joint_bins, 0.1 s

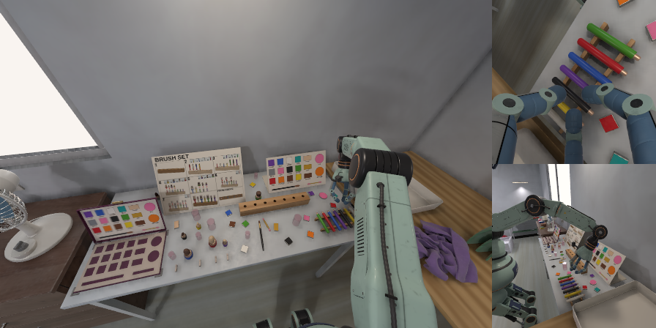R joints 32 56 55 -7 93 -34, 407 -326 110, -54 11 -84, 84 8 -53, 20, tips 0 -18 146, 16 9 146, -16 9 146. Torso joints 255. Base. Camera 56 193 730, 73 -15 -67, -20 -98 0

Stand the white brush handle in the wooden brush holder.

130 134 119 125 130 128 28 128 129 127 126 127 127 130 127 127 128 128 128 128
